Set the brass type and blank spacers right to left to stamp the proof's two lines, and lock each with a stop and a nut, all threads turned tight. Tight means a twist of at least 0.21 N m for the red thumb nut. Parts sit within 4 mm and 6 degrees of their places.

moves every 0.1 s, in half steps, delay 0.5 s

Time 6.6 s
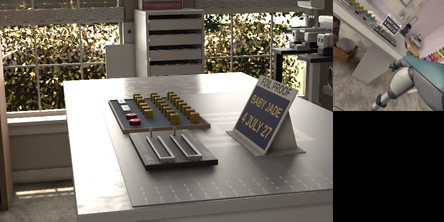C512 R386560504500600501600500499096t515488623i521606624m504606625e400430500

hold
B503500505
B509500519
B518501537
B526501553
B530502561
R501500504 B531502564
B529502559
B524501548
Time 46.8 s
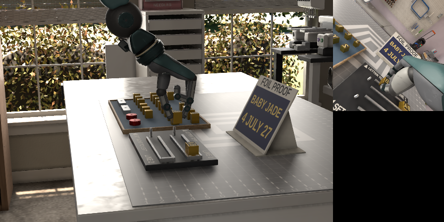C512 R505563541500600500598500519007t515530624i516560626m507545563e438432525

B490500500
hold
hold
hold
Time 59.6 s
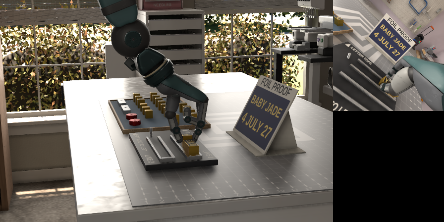C512 R508572528500600501598500518007t516530624i516560625m506545563e442440512

R500500500
hold
hold
Rt500507498i501494498
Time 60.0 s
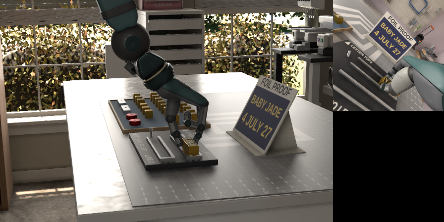C512 R508573528500600500598500518007t516530624i516560625m506545563e443441512

Rt499500500i500499500
Rt500498500i500502500
Rt500496500i499504500
Rt500494500i500508500m500500502
Rt500494500i500508500m500497504
Rt499498500i500505500m500499507
Rm500500506
Rm500500506
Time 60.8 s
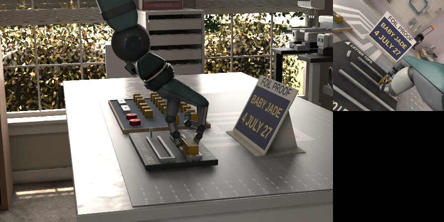C512 R508573528500600500598500518011t516528624i515562625m506545563e443441512

R500498500t500501500m500500502
R500492500m500500502
R498482501m500500502
R494468500
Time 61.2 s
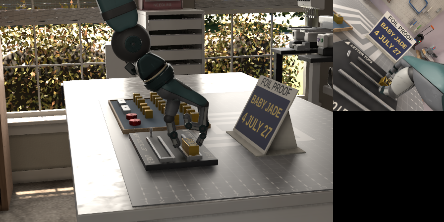C512 R508573528500600500598500518018t515523624i515570625m506543569e443441512

R489456500500498500500m500501502
R478460498
R464476497
R466490496
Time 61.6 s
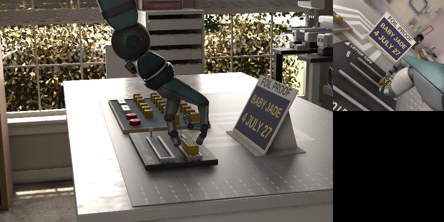C512 R508571528500600500598500518017t515524624i515570625m506543572e442439512

R482496499
hold
hold
hold
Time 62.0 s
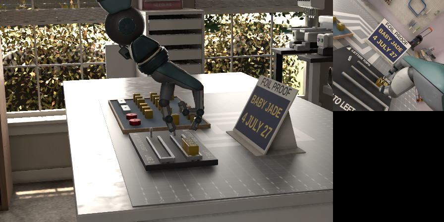C512 R503564527500600500598500518018t515524624i515570625m506544574e440431512

B506500500
B515500500
B527500500
B537500500
B547500500
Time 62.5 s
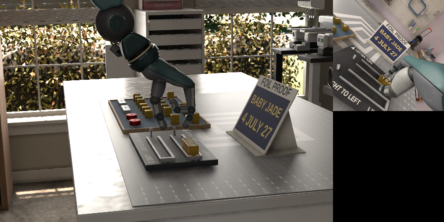C512 R501563527500600500598500518018t515524624i515570625m506544574e440429512

B554500500
B560500500
B565500500
B568500500
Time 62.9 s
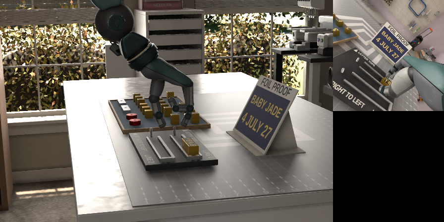C512 R499563537500600500598500518018t515524624i515570625m506544574e438429522

B568500500
B566500500
B563500500
B558500500
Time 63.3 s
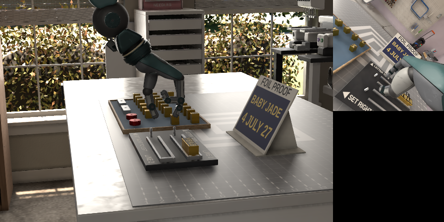C512 R494563562500600500598500518018t515524624i515570625m506544574e433429547

B551500500
B543500500
B533500500
B523500500
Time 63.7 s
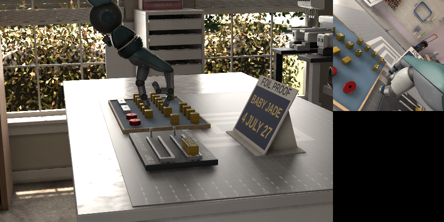C512 R489563587500600500598500518018t515524624i515570625m506544574e428429575

B511500500
hold
hold
R500516500 B500500500
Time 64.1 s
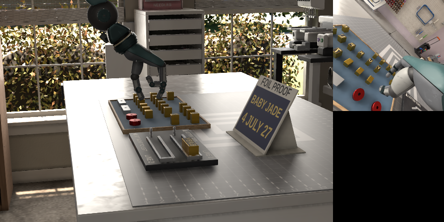C512 R486563608500600500598500518018t515524624i515570625m506544574e424429594

R498534505
R500544504
R500544500499498498500i500499500
R501532497t500505499i500495499m500500499
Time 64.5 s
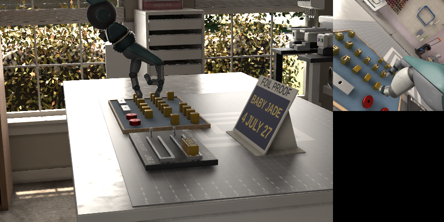C512 R485563612500600500598500518018t515524624i515570625m506544574e424429596

R500520500t500504500i500495500m500500501
R501510502500500500500t500504500i500496500m500500501
R498506501t500503500i500496500m500500501
Rt500503500i500495500
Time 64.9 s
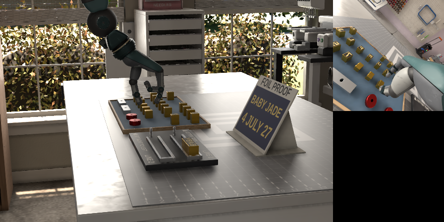C512 R485572612500600500598500519018t515524624i515570625m506544574e426437597

Rt500503500
Rt500503500
Rt500503499i501496499m500500499
Rt500508498i501492497m500500497
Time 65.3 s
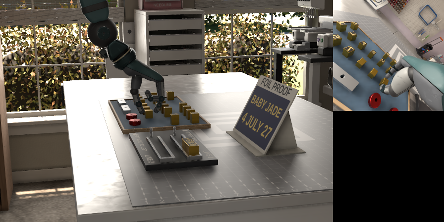C512 R485575612500600500598500519010t515529624i515565625m506543575e426440597

Rt501512496i502487495
Ri502489496m500500497
R500488500t501513497i502489497m500500497
R500474500m500500497
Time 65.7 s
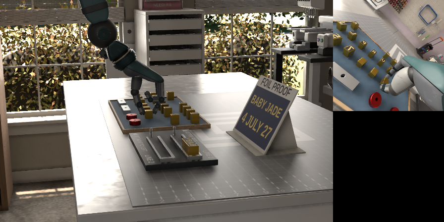C512 R485575612500600500598500519008t515530624i515562626m506543575e426440597

R504458500t501512497m500500497
R512448502
R524458506i501488496m500500497
R535474507
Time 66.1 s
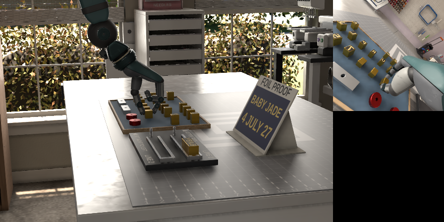C512 R485574612500600500598500519006t515531624i516561625m506544571e426439597

R528488506m500500497
hold
Rm500500497
hold
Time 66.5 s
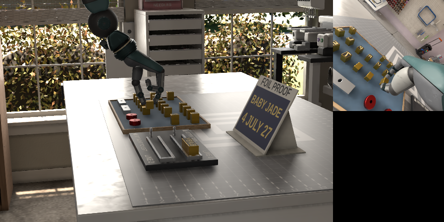C512 R486566612501600500598500519006t515531624i516561625m507544568e425432597

hold
B495500500
B485500500
B472500500
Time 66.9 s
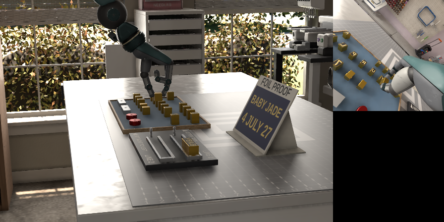C512 R491563613500600500598500519006t515531624i515561625m507544564e425432597

B461500500
B453500500
B446500500
B439500500
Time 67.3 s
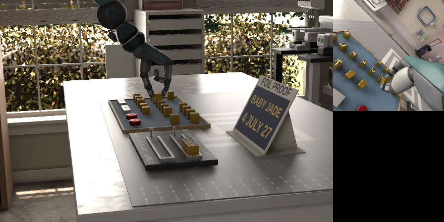C512 R491564612500600500598500519006t515531624i515561625m507544563e425432594

B434500501
B433500501
B433500500
B435500500
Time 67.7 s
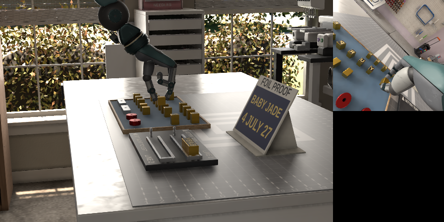C512 R494563595500600500598500519006t515531624i515561625m507544563e429432575

B438500500
B445500500
B452500500
B461500500
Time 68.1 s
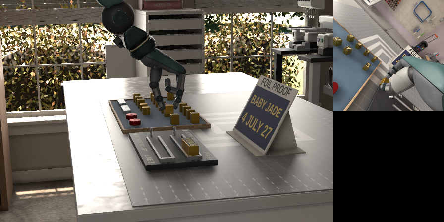C512 R500563567500600500598500519006t515531624i515561625m507544563e434432547

B471500500
B482500500
hold
hold
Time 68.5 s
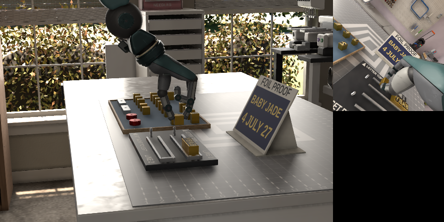C512 R504563542500600500598500519006t515531624i515561625m507544563e439432523

R500500504 B500500500
R501508502
R502516499
R501528502
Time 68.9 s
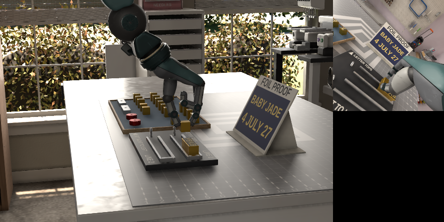C512 R507563531500600500598500519006t515531624i515561625m507544563e440432515

R500536506
R499534503
R499526496
R501516493
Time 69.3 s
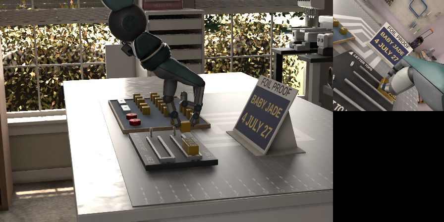C512 R506565532500600500598500519006t515531624i515561625m507544563e441434515

R501508493
R500504496
R500504496
hold
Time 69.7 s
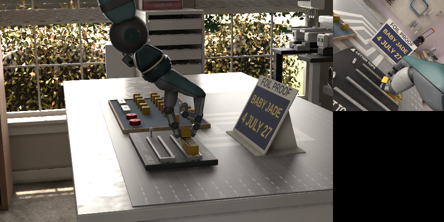C512 R507571533500600500598500520006t516531624i515561625m507544563e442439516

hold
hold
R500498500
R500494504500498500500
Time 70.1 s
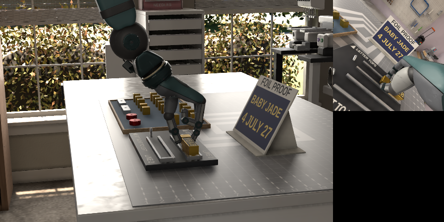C512 R507573532500600500598500520006t517531624i515561625m507544563e442441515

R499486503
R496480500
R480476497
R460476492
R436484487t499512496i502488496m500501500
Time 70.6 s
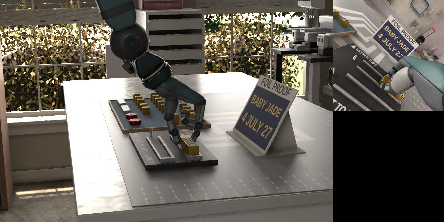C512 R507573532500600500598500520006t517531624i515561625m507544563e442440516

R418496483
R409502482
R407504483
R407504483
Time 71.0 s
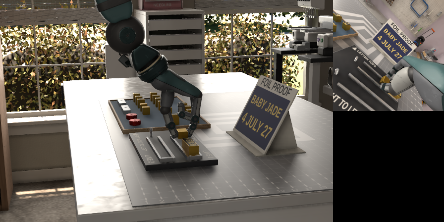C512 R502568532501600500598499520006t516531624i515561625m507544563e441434515

R409506482
R415514482
R425524485
R453538491
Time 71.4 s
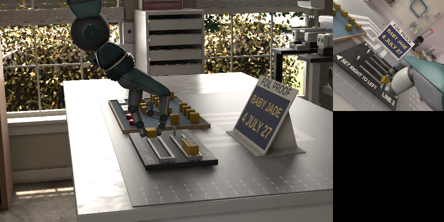C512 R484568528501600500598499520007t515531624i515561625m507545563e439429515

R484546498
R498538501
R500522500
R500512500
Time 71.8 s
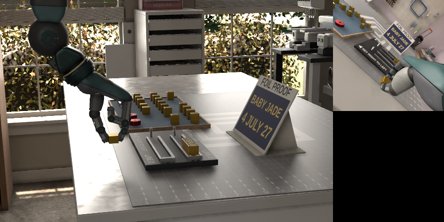C512 R466571524501600500598499520007t515531624i515561625m507545563e440430515

R500506500t501509497i501491497
Rt500503499i500497499
Rt500499500i500501500
Rt500497500i500503500
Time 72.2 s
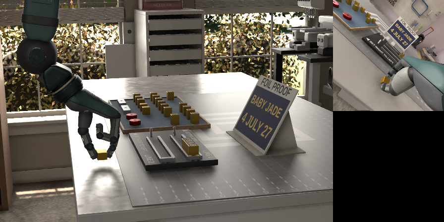C512 R464578524500600500598500520007t514531624i515561625m507545563e441438516

Rt500495500i500505500
Rt501494500i500507500m500498503
Rt501496500i500505500m500499507
Rm500498508
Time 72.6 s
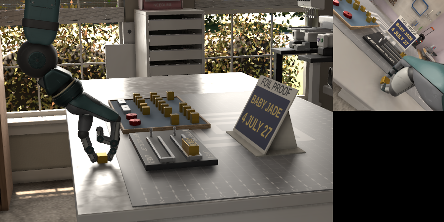C512 R464579524500600500598500520009t514530624i515563625m507545563e441438516

Rm500500506
R500498500m499501505
Rm500500502
R500498500m500500502
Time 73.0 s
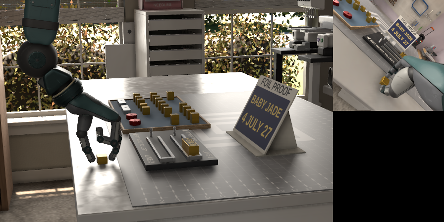C512 R464579524500600500598500520017t515524624i515569625m507543568e441438516

Rm500500501
hold
hold
R498500501496494500500t500501500i500498500
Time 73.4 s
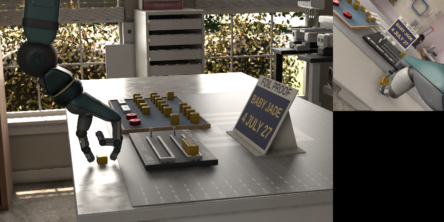C512 R464579524500600500598500520017t515524624i515570625m507543573e441438516

R499500503493488499500t500505499i500495499m500500498
Rt500504500i500496500m500500501
Ri500497500
Rt500502501i500497501
Rt500502500i500496500m500501500
Rt500503500i500495500
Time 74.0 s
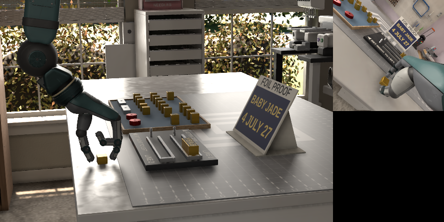C512 R464579524501600497597500524015t515525624i516568625m506543573e441438516

Rt500504500i500495500
Rt500499500i500499500
Rt500503499i500496498m500500499
Rt500506498i501494497m500500497
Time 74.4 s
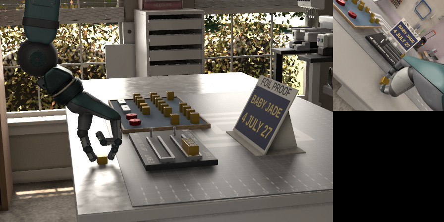C512 R464579524501600497597500525009t515529624i516563625m506543574e441438516

Ri501495498
Rt501507499i501495499m500500497
Rm500500497
Rm500500497
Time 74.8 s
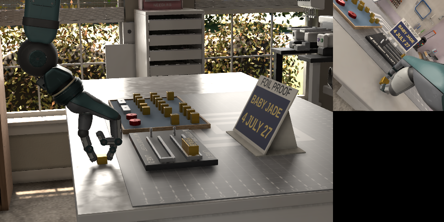C512 R464579524501600497597500525009t515529624i515561625m506544574e441438516

Rm500500497
hold
Ri501493498m500500497
R500502500498498501500t500505499i500494499m500500497
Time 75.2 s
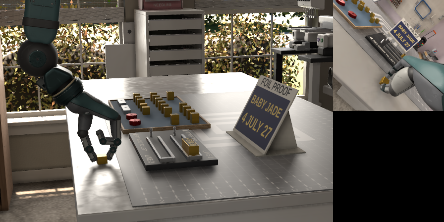C512 R464579524501600497597500525007t515530624i516561625m507544570e441438516

R498502501493488499500t500504499i500495499m500500498
R497504503485478495500t500503499i500496499m499500500
R497504503483472494500m500500502
R497504503482472492500t500502499
R497502503482474492500i501497499m500500502
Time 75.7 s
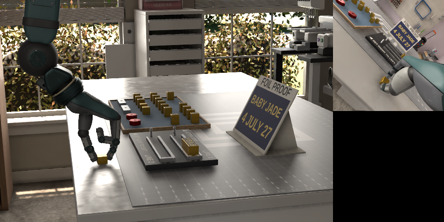C512 R464579524501600495596500527007t515530624i515561626m507544565e441438516

R497502503484474491500m500500502
R497502503483474490500
R494502502482474488500m500500502
R494502502484474487500i500498500
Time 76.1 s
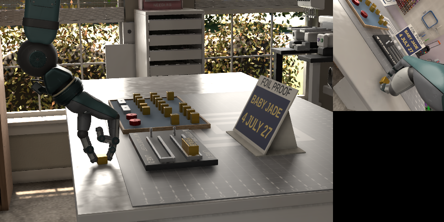C512 R463579524508598484589500545008t515530624i515561625m507544567e441439518

R497502503483476485500
R497502503483476485500t500502500
R496502501483476483500
R496502501484478483500
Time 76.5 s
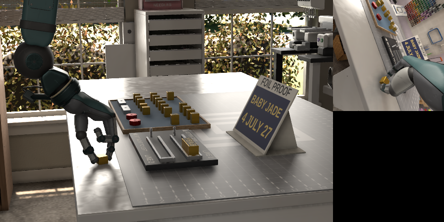C512 R463579525519595475580500560008t515530624i516561625m507544569e441440520

R496502501484480483500
R496502500491488488500
hold
hold
